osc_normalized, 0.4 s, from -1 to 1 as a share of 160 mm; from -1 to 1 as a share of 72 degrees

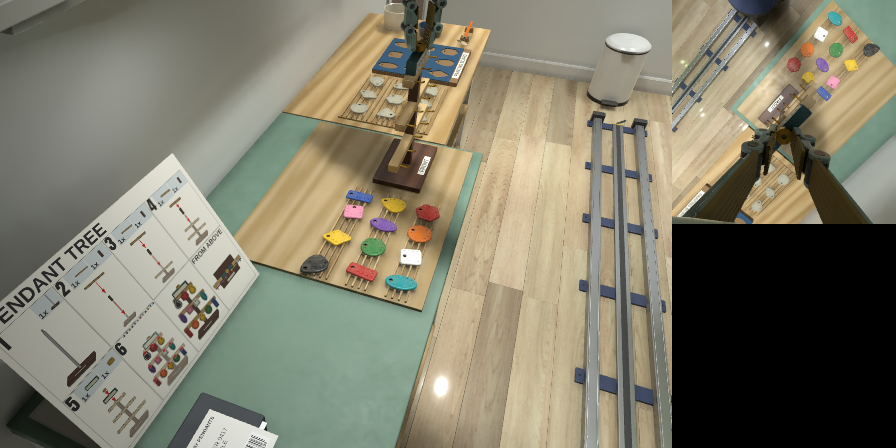R 915 -350 1203, 0 -1 -100, 69 73 0, 25. Base. Camera 479 644 1656, 40 -61 -68, -84 -55 0

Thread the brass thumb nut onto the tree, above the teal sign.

[-0.001, -0.001, -0.002, -0.002, -0.001, -0.488, 0.78, 0.000, 0.000, 0.000]
